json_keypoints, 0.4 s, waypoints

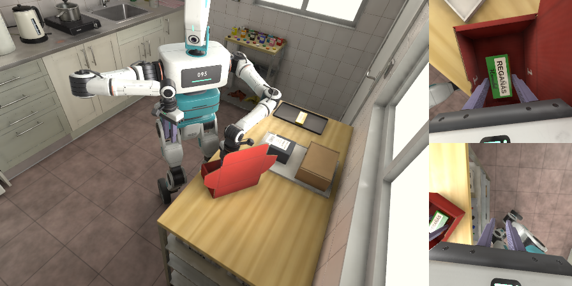R 299 -209 164, 0 0 -100, -87 -49 1, 32. L 498 1 40, 0 0 -100, 100 0 0, 66. Base. Camera 1111 -421 932, -64 35 -69, 41 91 8
{"right": {"points": [299.1, -208.2, 283.8, 321.0, -196.0, 163.6, 276.1, -221.3, 163.9]}, "left": {"points": [498.3, 0.6, 160.1, 541.3, 0.6, 40.0, 455.2, 0.7, 40.1]}, "base": [0.0, 0.0, 0.000]}

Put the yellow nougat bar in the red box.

{"right": {"points": [299.0, -208.4, 283.7, 320.9, -196.2, 163.6, 276.0, -221.5, 163.9]}, "left": {"points": [494.4, 12.7, 213.3, 537.3, 12.7, 93.3, 451.2, 12.8, 93.4]}}
